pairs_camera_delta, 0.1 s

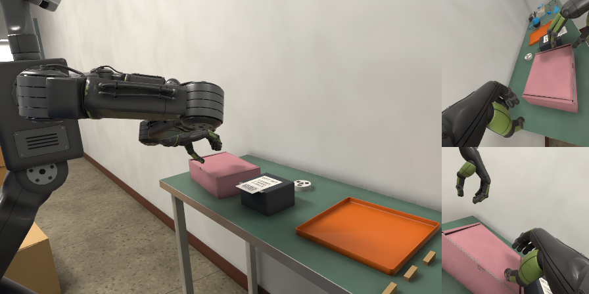R -44 21 1087, 50 70 50, 64 -69 33, 46, tips 15 17 124, 21 77 126, 4 77 125, -13 78 122, -27 79 109. L -66 -58 1319, 18 96 22, -91 8 40, 29, tips 15 -26 124, 21 -69 125, 4 -70 125, -12 -70 122, -28 -72 109. Base. Camera 435, -8 -96 -26

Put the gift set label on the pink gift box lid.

R: position x=+0 y=+0 z=+0 grip=+6 thumb thumb_x=+0 thumb_y=-6 thumb_z=+1 index index_x=+1 index_y=+7 index_z=+0 middle middle_x=+0 middle_y=+4 middle_z=+1 ring ring_x=+0 ring_y=-5 ring_z=-2 little little_x=+0 little_y=-1 little_z=+0 | L: position x=+0 y=+0 z=+0 grip=-13 thumb thumb_x=+1 thumb_y=-12 thumb_z=-2 index index_x=+0 index_y=+6 index_z=-1 middle middle_x=+0 middle_y=+3 middle_z=-1 ring ring_x=+0 ring_y=+0 ring_z=+0 little little_x=+0 little_y=+0 little_z=+0 | base forward=+0 left=+0 turn_left=+0.0
